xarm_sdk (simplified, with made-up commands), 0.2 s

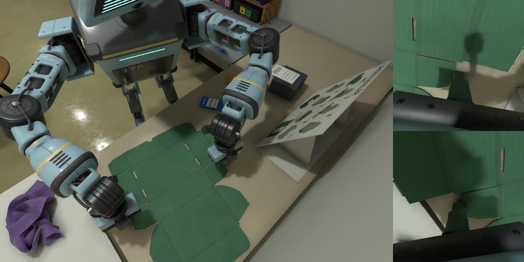R 678 -218 13, 10 -4 -99, -18 98 -6, 0. L 606 157 13, 7 7 -100, -19 98 5, 0. Base. Camera 885 -44 714, -53 18 -83, 36 93 -3
right.set_servo_cartesian([678.0, -217.6, 13.3, -176.5, 5.1, -169.4])
right.set_gripper_position(0)
left.set_servo_cartesian([606.2, 156.9, 13.2, 177.1, 4.8, -169.3])
left.set_gripper_position(0)
base.move(0.0, 0.0, 0.0)

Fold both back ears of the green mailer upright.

right.set_servo_cartesian([677.4, -213.6, 21.3, -176.8, 5.1, -169.3])
left.set_servo_cartesian([606.7, 150.7, 20.2, 177.5, 4.8, -169.4])
base.move(0.0, -0.2, 0.0)
